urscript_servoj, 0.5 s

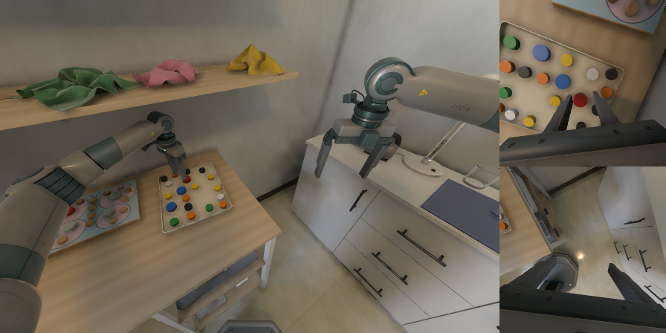R joints 106 53 -88 117 -75 98 -114, 516 -272 240, 0 0 -100, 0 -100 0, 128. L joints 73 41 -67 79 -105 98 0, 700 332 53, -1 0 -100, 57 82 0, 50. Torso joints 630. Base. Camera 141 1 584, 76 1 -65, 1 -100 0
servoj([1.8477, 0.9190, -1.5405, 2.0418, -1.3078, 1.7152, -1.9971]) # right
rq_move(0) # right
servoj([1.2729, 0.7082, -1.1779, 1.3737, -1.8329, 1.7184, 0.0011]) # left
rq_move(155) # left
set_torso([0.630])
set_base([0.000, 0.000, 0.0000])

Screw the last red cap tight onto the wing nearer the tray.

servoj([1.2641, 0.6626, -1.1745, 1.3382, -1.8515, 1.7080, 0.1500]) # left
set_base([0.000, 0.000, -0.0004])
